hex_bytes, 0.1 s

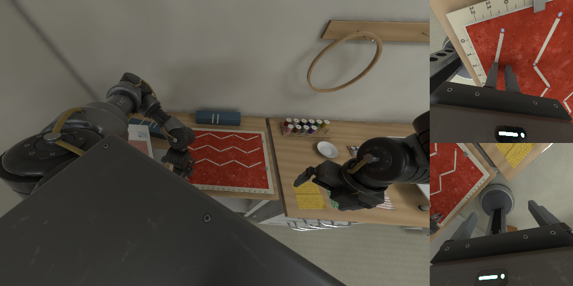R 292 412 105, 0 100 0, 85 0 -53, 110. L -141 694 271, -1 100 3, 51 -2 86, 16. Base. Head 32 56. Camera 1520, 0 83 56, 100 0 0

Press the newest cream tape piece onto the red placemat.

80080080080080080000080B7FB7F4800800800DA9800800800800800
